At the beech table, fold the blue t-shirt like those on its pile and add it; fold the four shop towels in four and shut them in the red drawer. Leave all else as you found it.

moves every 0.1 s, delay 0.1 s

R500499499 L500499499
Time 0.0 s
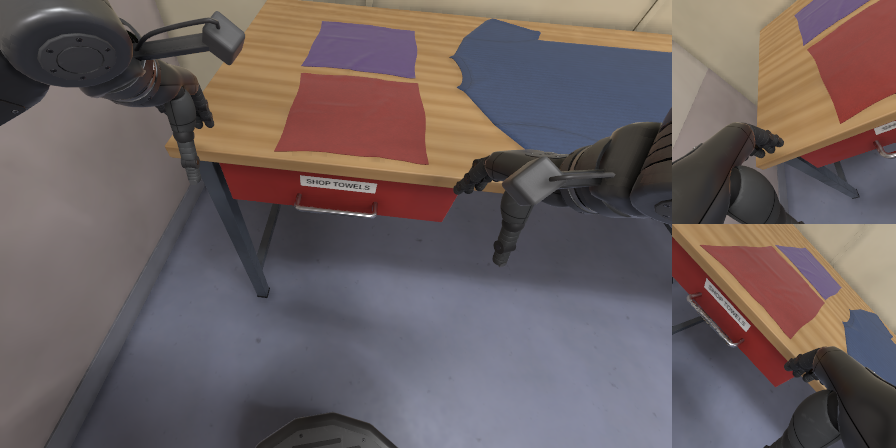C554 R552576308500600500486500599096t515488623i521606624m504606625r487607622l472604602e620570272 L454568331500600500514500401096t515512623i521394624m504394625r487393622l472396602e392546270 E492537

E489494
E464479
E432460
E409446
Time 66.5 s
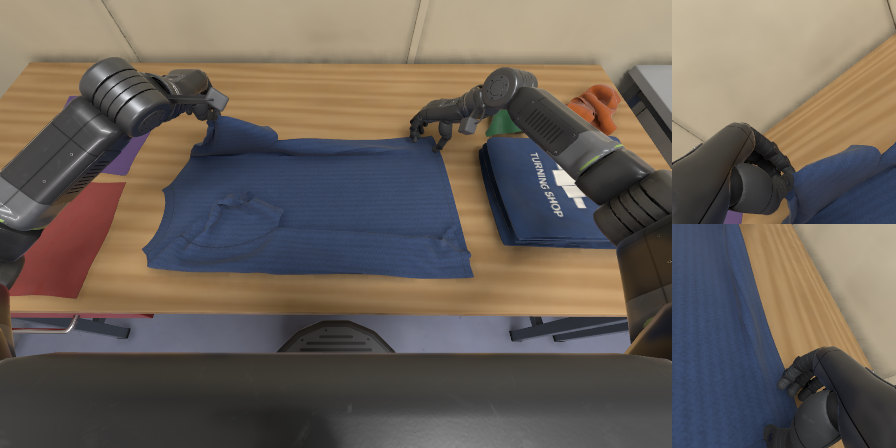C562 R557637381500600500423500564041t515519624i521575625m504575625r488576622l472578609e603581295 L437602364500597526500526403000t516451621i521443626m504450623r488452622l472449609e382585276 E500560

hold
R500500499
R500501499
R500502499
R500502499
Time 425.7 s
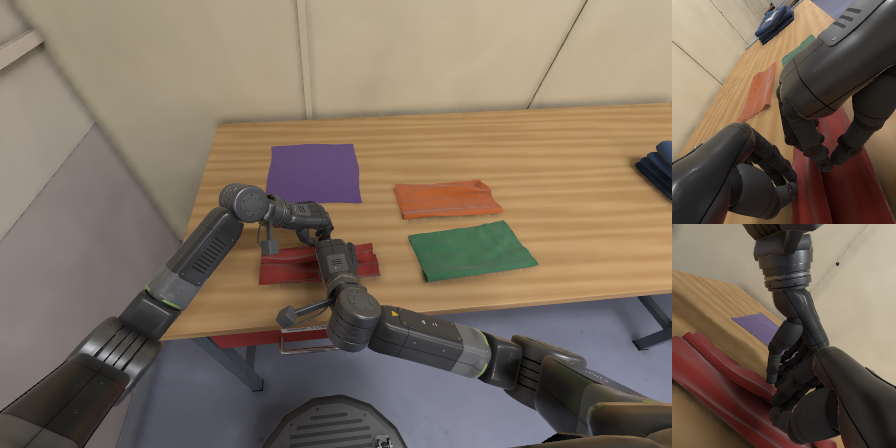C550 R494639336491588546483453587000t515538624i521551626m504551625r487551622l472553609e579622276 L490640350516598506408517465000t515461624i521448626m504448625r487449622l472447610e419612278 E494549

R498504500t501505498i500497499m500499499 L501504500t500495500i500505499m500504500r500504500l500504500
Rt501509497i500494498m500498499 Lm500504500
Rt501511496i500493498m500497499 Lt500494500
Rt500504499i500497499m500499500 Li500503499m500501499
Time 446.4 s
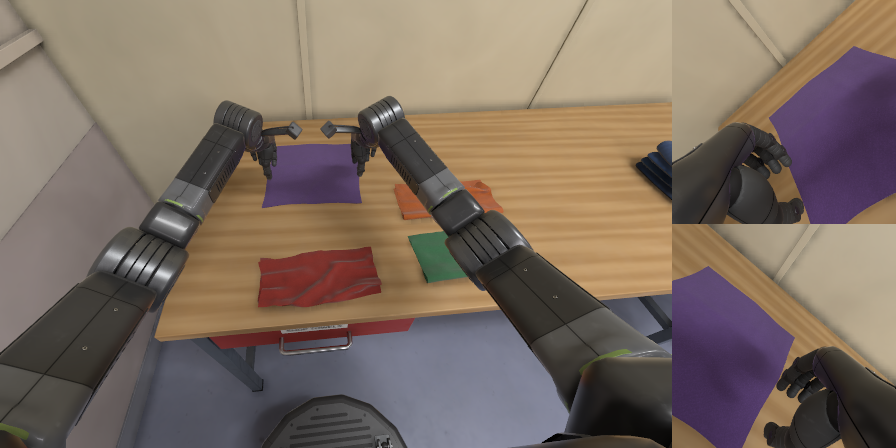C551 R515624403500600501490499599037t515521624i521573626m504573625r487574622l472576609e557590311 L456624399499600501503501400037t515479624i521427626m504427625r487426622l473424610e432587300 E494549

B525499500
B536498500
B540498500
B537498501
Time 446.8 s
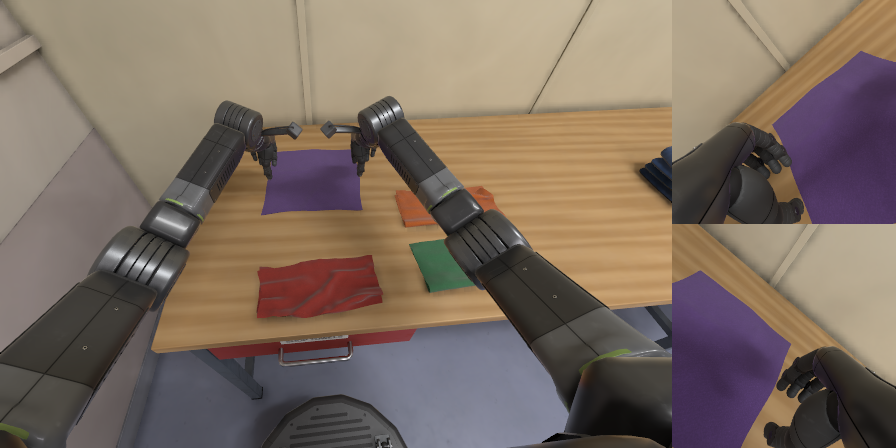C550 R515623404500600501490499599037t515521624i521573626m504573625r487574622l472576609e557590314 L456623400499600501503501400037t515479624i521427626m504427625r487426622l473424610e432587303 E494549

R500498498 B528499500
B513499500
hold
hold
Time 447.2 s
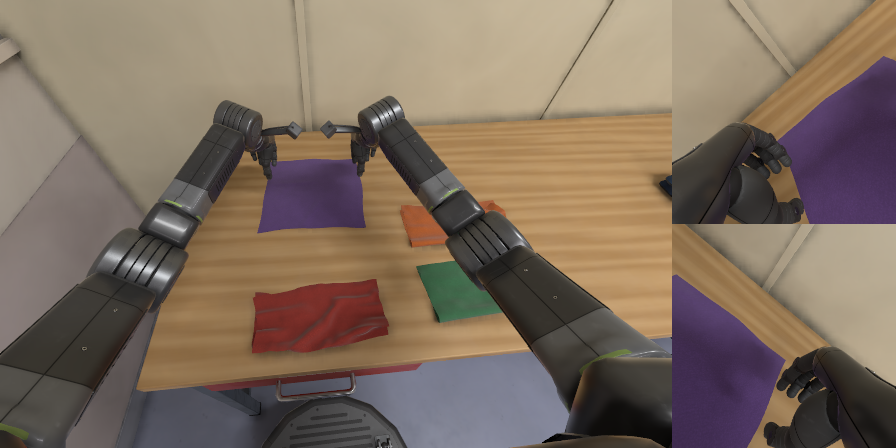C551 R515625401500600500490500599037t515521624i521573626m504573625r487574622l472576609e558591308 L456624398499600500503500400037t515479624i521427626m504427625r487426622l473424610e432588297 E494549

L500498498
hold
hold
hold
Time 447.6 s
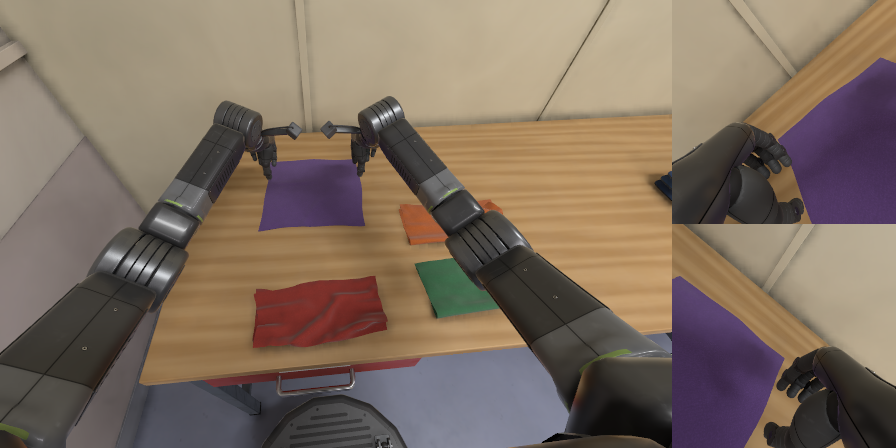C550 R515624403500600501490499599037t515521624i521573626m504573625r487574622l472576609e557590312 L456624400499600501503501400037t515479624i521427626m504427625r487426622l473424610e432587301 E494549

hold
hold
hold
hold
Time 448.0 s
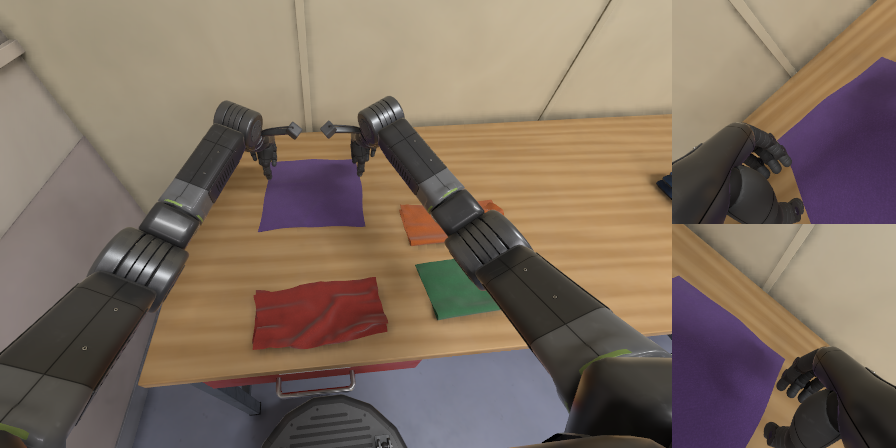C551 R515624403500600501490499599037t515521624i521573626m504573625r487574622l472576609e557590311 L456624399499600501503501400037t515479624i521427626m504427625r487426622l473424610e432588300 E494549

R500505500 L500505500t500501500
R499512499500501500500 L499512500
R499520499500502500500 L498521499500499500500
R498525499501502500500t500499500l500501500 L498526500
